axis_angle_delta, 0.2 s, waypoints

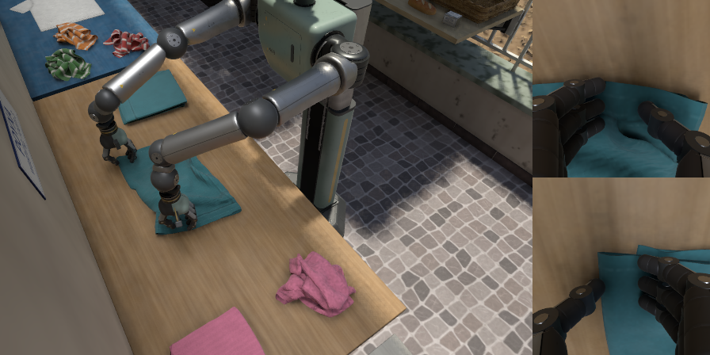R 714 -218 861, -1 0 -100, -100 1 1, 32, tips 0 -26 145, 23 25 147, 0 25 147, -23 24 147. L 660 172 864, 0 1 -100, 95 -32 0, 32, tips 0 26 145, 23 -24 146, 0 -24 146, -23 -24 147. Base. Camera 794 883 1898, -35 -53 -77, -83 56 -1

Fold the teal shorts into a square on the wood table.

right position: 0.1 0.0 -0.3; rotation: 0.17 -0.86 0.47 0.3; gripper: 1.4; thumb: 0.0 1.0 0.0; index: 0.0 -1.0 0.0; middle: 0.0 -0.9 0.0; ring: 0.0 -1.0 0.0
left position: 0.1 0.0 0.0; rotation: 0.29 0.96 -0.03 0.1; gripper: 1.4; thumb: 0.0 -1.0 0.0; index: 0.0 0.9 0.0; middle: 0.0 0.9 0.0; ring: 0.0 0.9 0.0
base: 0.0 0.0 0.0
